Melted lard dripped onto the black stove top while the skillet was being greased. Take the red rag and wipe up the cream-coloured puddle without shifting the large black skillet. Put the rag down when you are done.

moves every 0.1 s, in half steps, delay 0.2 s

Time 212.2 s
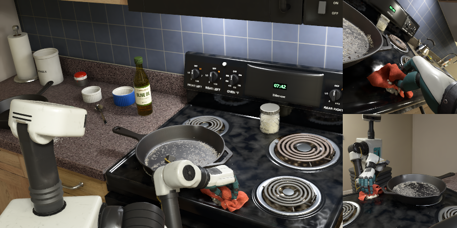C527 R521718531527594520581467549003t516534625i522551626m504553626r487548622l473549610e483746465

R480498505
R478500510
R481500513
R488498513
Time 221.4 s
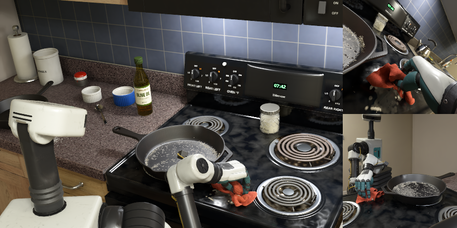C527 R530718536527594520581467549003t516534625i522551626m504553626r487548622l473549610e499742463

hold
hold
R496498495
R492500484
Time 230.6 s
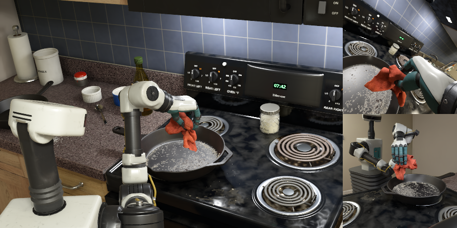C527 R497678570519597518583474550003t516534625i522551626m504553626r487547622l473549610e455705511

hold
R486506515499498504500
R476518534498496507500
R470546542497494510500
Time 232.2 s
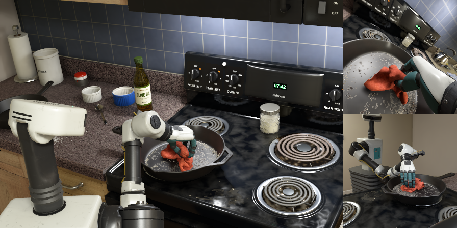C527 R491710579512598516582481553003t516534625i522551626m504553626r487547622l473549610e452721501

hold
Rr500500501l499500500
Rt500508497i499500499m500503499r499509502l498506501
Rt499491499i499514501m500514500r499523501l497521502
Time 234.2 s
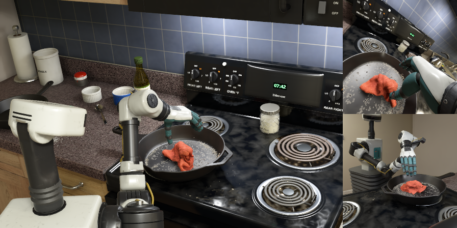C527 R491689579512598516583481553085t515497624i521597626m504597625r487597622l472597606e453709509

R499472498
hold
hold
hold
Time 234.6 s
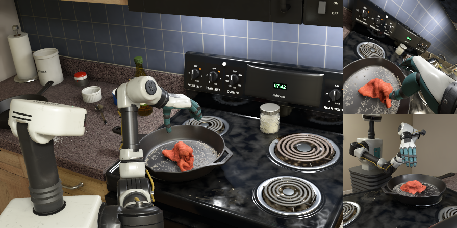C527 R491681579512598516582481553085t515497624i521597626m504597625r487597622l472598606e454701513

hold
hold
hold
hold
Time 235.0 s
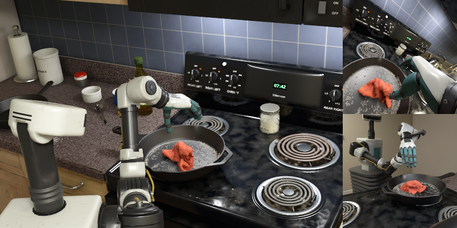C527 R491681579512598516582481553085t515497624i521597626m504597625r487597622l472598606e454702513

hold
hold
hold
hold
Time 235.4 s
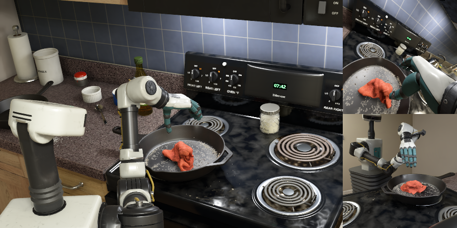C527 R491681579512598516582481553085t515497624i521597626m504597625r487597622l472598606e454702513

hold
hold
hold
hold
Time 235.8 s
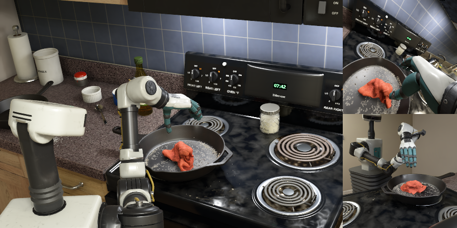C527 R491681579512598516582481553085t515497624i521597626m504597625r487597622l472598606e454702513

hold
hold
hold
hold
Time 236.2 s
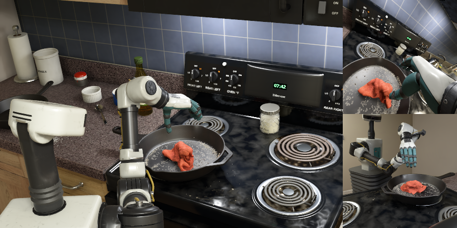C527 R491681579512598516582481553085t515497624i521597626m504597625r487597622l472598606e454702513

hold
hold
hold
hold
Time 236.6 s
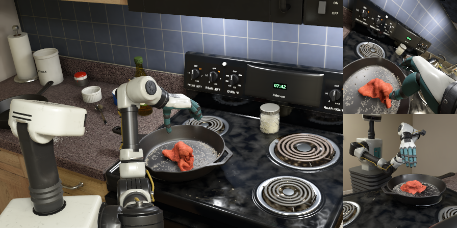C527 R491681579512598516582481553085t515497624i521597626m504597625r487597622l472598606e454702513

hold
hold
hold
hold
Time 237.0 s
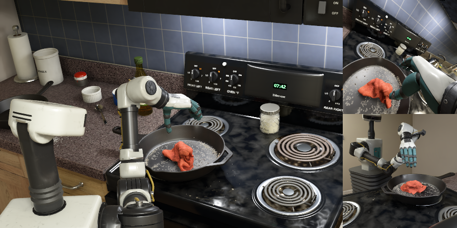C527 R491681579512598516582481553085t515497624i521597626m504597625r487597622l472598606e454702513

hold
hold
hold
hold
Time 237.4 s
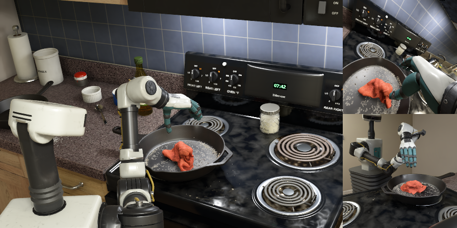C527 R491681579512598516582481553085t515497624i521597626m504597625r487597622l472598606e454702513

hold
hold
hold
hold
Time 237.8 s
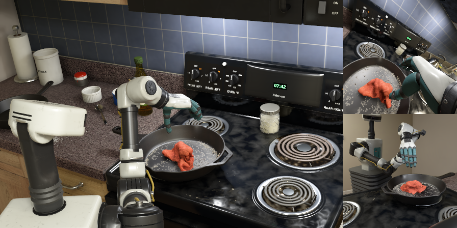C527 R491681579512598516582481553085t515497624i521597626m504597625r487597622l472598606e454702513

hold
hold
hold
hold
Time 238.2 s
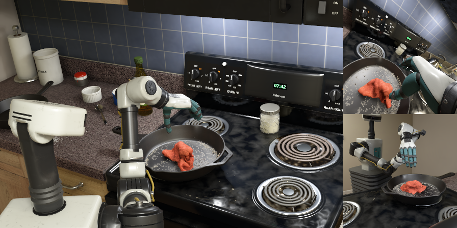C527 R491681579512598516582481553085t515497624i521597626m504597625r487597622l472598606e454702513

hold
hold
hold
hold
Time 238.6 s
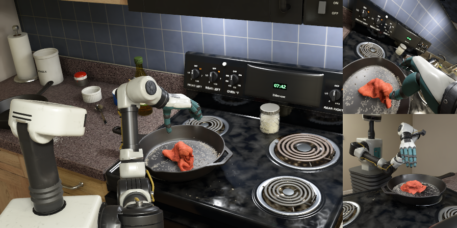C527 R491681579512598516582481553085t515497624i521597626m504597625r487597622l472598606e454702513

hold
hold
hold
hold
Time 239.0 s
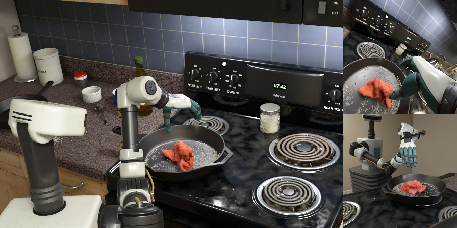C527 R491681579512598516582481553085t515497624i521597626m504597625r487597622l472598606e454702513

done
